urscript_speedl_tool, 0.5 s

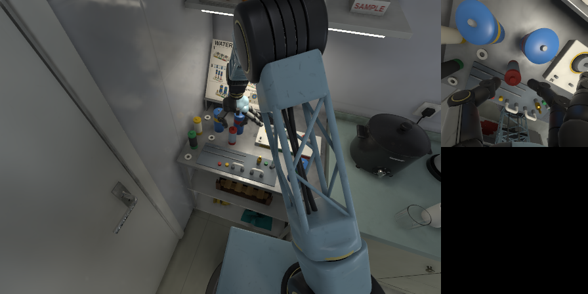R 66 730 673, 1 100 0, 99 -1 11, 54, tips 0 -40 176, 30 125 157, 0 37 178, -30 125 156. Base. Camera 1674, 0 81 59, 100 0 0

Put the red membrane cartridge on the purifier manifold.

speedl(in_tool([-0.009, 0.000, 0.061, 0.00, -0.02, 0.00]), a=5)
rq_move(165)
set_thumb([0.000, 0.000, 0.000])
set_index([0.000, 0.000, 0.000])
set_middle([0.000, 0.000, 0.000])
set_ring([0.000, 0.000, 0.000])
set_base([0.000, 0.000, 0.000])
